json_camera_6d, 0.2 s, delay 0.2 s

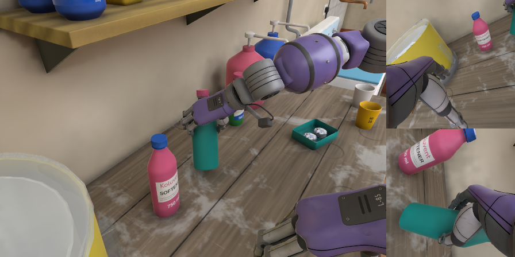R 34 2 733, -4 40 91, -99 9 -9, 60, tips 17 12 125, 21 86 125, 4 89 125, -12 89 121. L 144 158 320, 3 83 56, 96 13 -24, 96, tips 15 12 123, 21 -106 124, 4 -106 125, -13 -107 122. Camera 547, -3 -83 -55
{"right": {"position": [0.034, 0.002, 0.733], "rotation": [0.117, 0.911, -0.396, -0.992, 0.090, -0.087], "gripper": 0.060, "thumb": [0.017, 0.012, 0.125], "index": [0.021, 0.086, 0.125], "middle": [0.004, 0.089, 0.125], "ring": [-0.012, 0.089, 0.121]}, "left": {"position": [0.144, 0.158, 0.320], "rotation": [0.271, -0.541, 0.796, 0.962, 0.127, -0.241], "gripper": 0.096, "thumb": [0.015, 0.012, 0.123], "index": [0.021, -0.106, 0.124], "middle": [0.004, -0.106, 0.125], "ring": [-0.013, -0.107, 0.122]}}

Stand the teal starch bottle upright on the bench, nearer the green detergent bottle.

{"right": {"position": [0.029, 0.011, 0.719], "rotation": [0.196, 0.960, -0.197, -0.968, 0.158, -0.195], "gripper": 0.045, "thumb": [0.017, 0.049, 0.115], "index": [0.020, 0.064, 0.122], "middle": [0.004, 0.078, 0.123], "ring": [-0.012, 0.084, 0.121]}, "left": {"position": [0.144, 0.158, 0.319], "rotation": [0.271, -0.542, 0.796, 0.962, 0.128, -0.241], "gripper": 0.096, "thumb": [0.015, 0.012, 0.123], "index": [0.021, -0.106, 0.124], "middle": [0.004, -0.106, 0.125], "ring": [-0.013, -0.107, 0.122]}}
